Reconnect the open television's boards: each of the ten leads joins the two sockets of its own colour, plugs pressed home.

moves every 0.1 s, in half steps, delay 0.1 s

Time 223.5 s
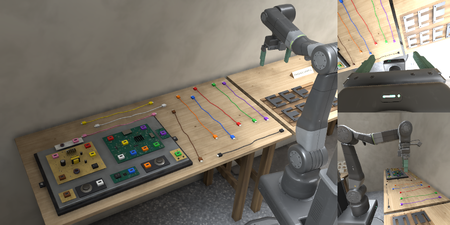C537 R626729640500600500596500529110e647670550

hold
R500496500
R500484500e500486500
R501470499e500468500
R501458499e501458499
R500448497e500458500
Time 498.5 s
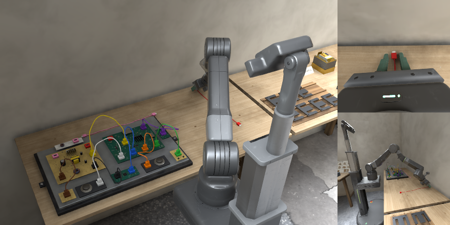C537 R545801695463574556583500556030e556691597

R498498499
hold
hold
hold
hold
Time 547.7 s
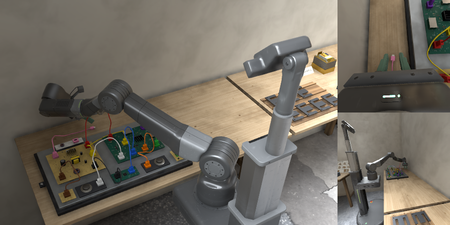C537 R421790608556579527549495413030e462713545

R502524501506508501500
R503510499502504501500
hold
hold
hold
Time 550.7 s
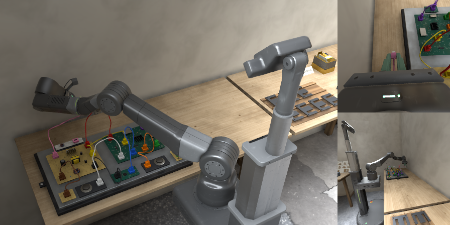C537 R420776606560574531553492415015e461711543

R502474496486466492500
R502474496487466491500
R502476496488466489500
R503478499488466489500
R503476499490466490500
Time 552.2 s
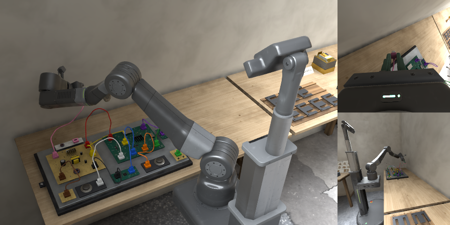C537 R419758605542571557586449500015e472686534

R502476496492466485500
R503478495492468485500
R501478494494468486500
R501478494495466484500
R500478491493466483500
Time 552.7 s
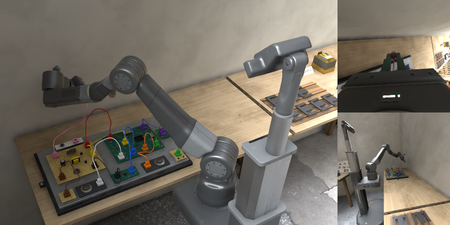C537 R419752604533570563573439529015e477678531

R500480491493468483500
R500480491495468484500
R500480491496468482500
R501480489496468482500
R499482488498468483500
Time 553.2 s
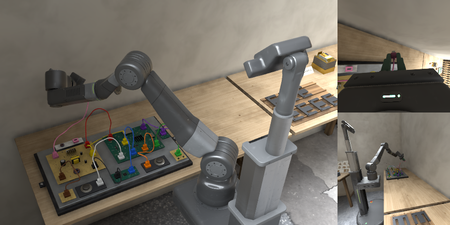C537 R418747602524568569549430552015e481672527

R498482487498468483500
R499484486497468480500
R499484486497468480500
R499486486499466481500
R500486484499468481500
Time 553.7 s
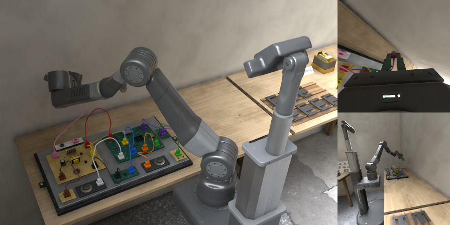C537 R417743599514567573517426565015e486667524

R500488484499468481500
R497488485500468482500
R498490483501468480500
R497492480501468480500
R496492482501468480500
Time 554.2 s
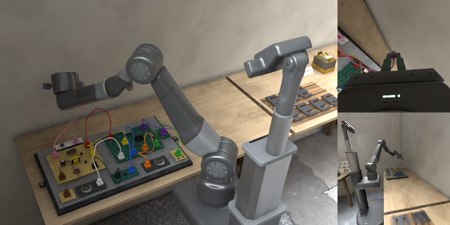C537 R416740594504565576483426565015e491662521

R498492483501470480500
R498494483501470480500
R497494480501468480500
R497494480502468479500
R499496481504470480500
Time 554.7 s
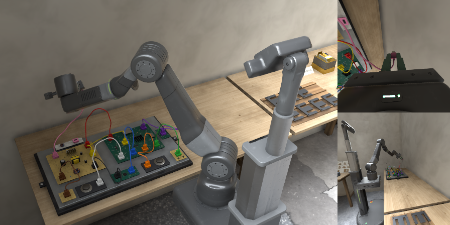C537 R414738590493565576451431554015e495659519

R496498482504470480500
R496498482504470480500
R496500482504468480500
R499500481504468480500
R498500483506470480500
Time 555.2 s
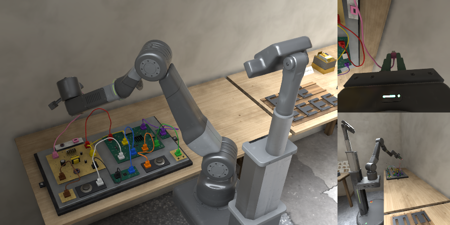C537 R413739585484564575425442533015e498657517

R496504482506470480500
R496506482507470479500
R498508483505470478500
R499510486505470478500
R499510488507470479500
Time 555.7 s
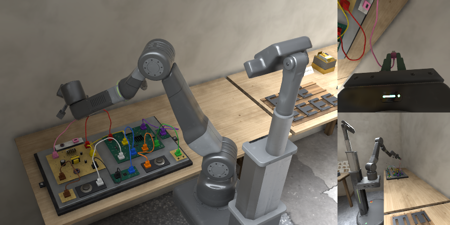C537 R411740580475564573409458506015e500655516

R499512488509470480500
R499514488507470479500
R498516490507472479500
R499516493507472479500
R501520494510472478500
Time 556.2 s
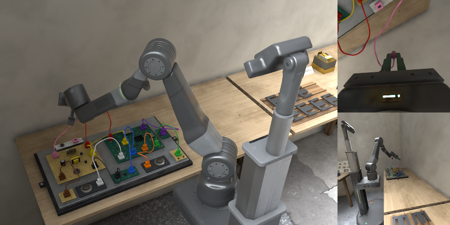C537 R410744577469565569405479477015e501655516

R501524494509472480500
R500528496508474481500
R502536496507480483500
R502558496506488489500
R501580498503494495500
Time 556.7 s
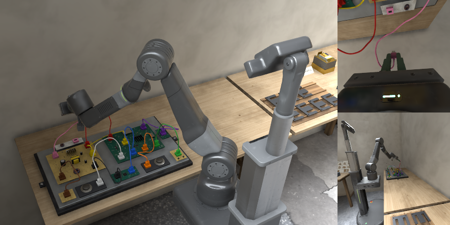C537 R410752575465566566411499454015e498657517

R502594501
R502594501
R503580499
R503562499499498502500
R504540500
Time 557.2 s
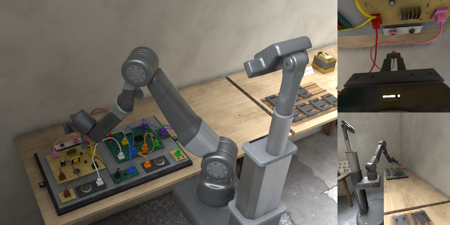C537 R409775575465566566413502452015e486667523

R504522500497500501500
R503508499
hold
hold
hold
R501512498500498500500
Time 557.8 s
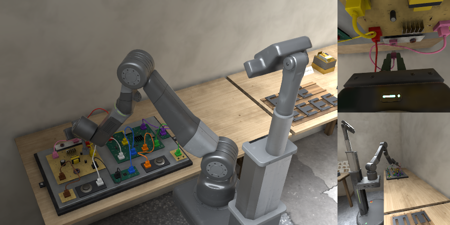C537 R410782575464567565413501451015e483670525

R502524496501496498500
R501528498
R503524499
R503520499
R503518499
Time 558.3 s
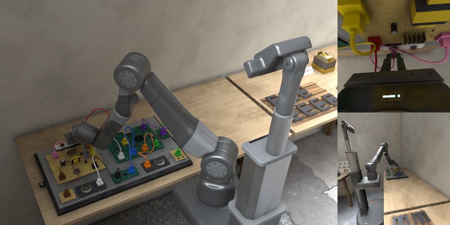C537 R409788575463567565414502450015e480673527

R503522499
R503526499496500498500
R503526499
hold
hold
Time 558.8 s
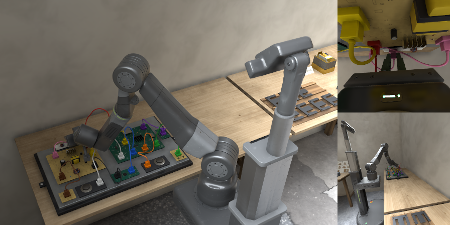C537 R409789575463565566413501450015e478675527

R503508499
R503498499
R503496499
hold
hold
hold
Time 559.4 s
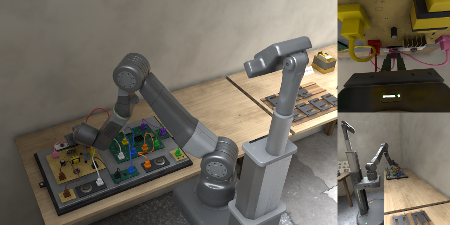C537 R409789575464567565414501450015e479674527

R503496499500500500515
hold
hold
hold
hold
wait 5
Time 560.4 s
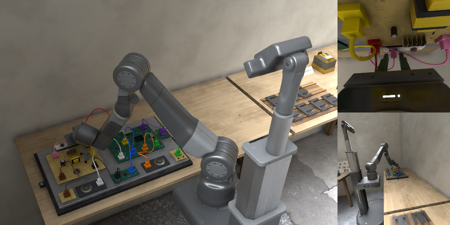C537 R409789575464567565414501450030e479674527

R503496499
hold
R504494497501500498500
R508478489499502493500
R515458476497504485500
R520442470491506479500
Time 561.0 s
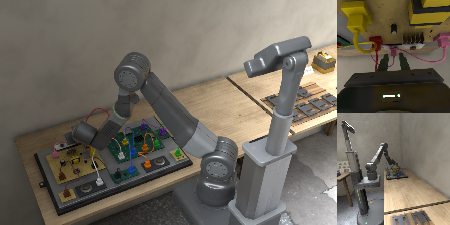C537 R410786574467569565413505451030e480673525

R520434470483506477500
R517436473472504480500
R514440478466502487500
R511442483466500496500
R508440484470500505500
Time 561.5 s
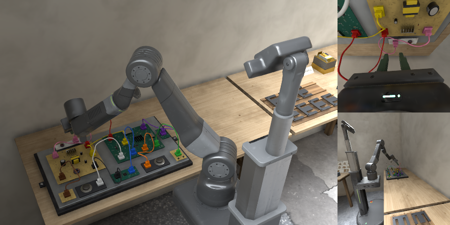C537 R414769567481586548413508451030e491662516

R509426480482504513500
R509414471494506520500
R510414451500506525500
R512424431503506524500
R514440414501502523500
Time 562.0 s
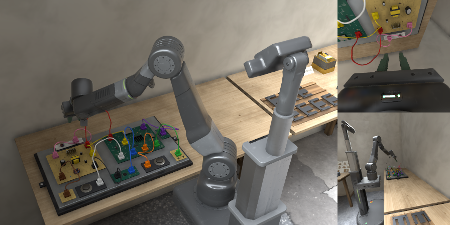C537 R416749557468586540412488454030e507651512

R515456404499500520500
R515468399497498519500
R514476397497494519500
R514482397493492517500
R515486395492494516500
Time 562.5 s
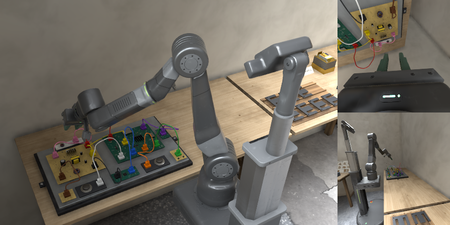C537 R420739530452579538417471453030e524644503

R515488395492492516500
R515490395489490517500
R515494395487490516500
R514496397486492513500
R513498403485492510500
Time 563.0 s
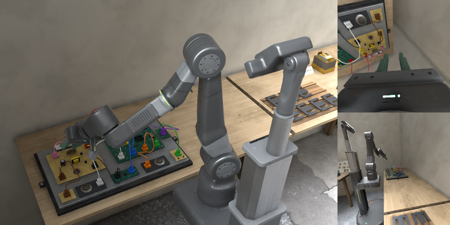C537 R424736501438574526426455451030e533642499

R512498414486492509500
R509498432489494508500
R507500454494496503500
R502500479497498501500
hold
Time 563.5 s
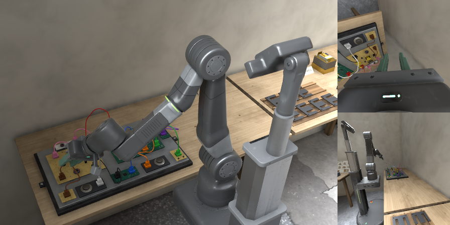C537 R426736482432572517431446451030e536642496

R501500503
hold
hold
hold
hold
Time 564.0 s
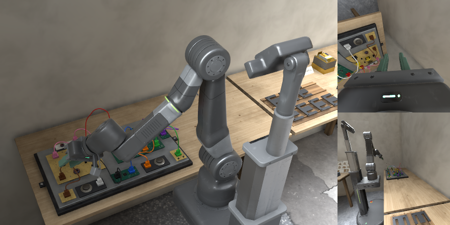C537 R426736482432572517431446451030e536642496

hold
hold
hold
hold
hold
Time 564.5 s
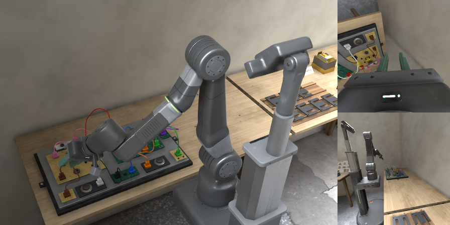C537 R426736482432572517431446451030e536642496

done
